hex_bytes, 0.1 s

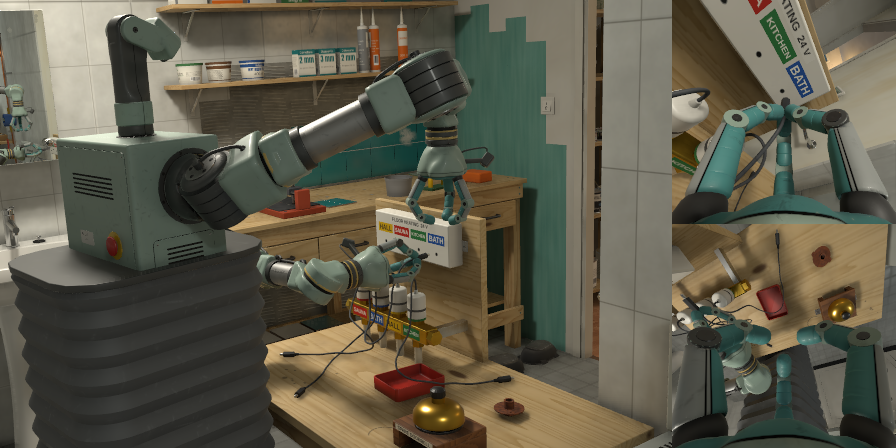R 187 313 1454, -1 100 1, -35 1 -94, 32, tips 0 -25 133, 21 12 132, -21 12 133. L 143 427 1623, 85 0 53, 0 -100 0, 1, tips 0 9 144, 8 -4 144, -7 -4 144. Base. Camera 662, -1 20 98, 100 6 0

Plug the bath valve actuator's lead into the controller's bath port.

7FB7FD7FE800800800C618008008008008008008008008008077FF802800800800F2F800800800800800800800800800800800800
